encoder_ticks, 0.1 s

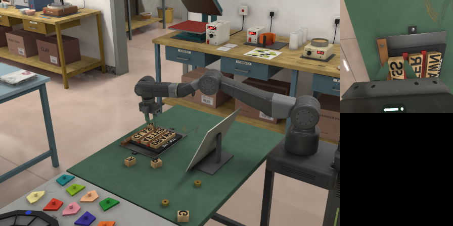R joints -15 85 10 2 92 106, 808 144 53, -10 0 -99, -99 0 10, 41. Torso joints 533. Base. Camera -400 1598 1024, 54 -72 -43, -81 -59 -2
1874,3009,2157,2066,3090,3249,41,533,0,0,2048

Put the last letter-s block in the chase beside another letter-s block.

1874,2998,2188,2063,3056,3248,30,533,0,0,2048
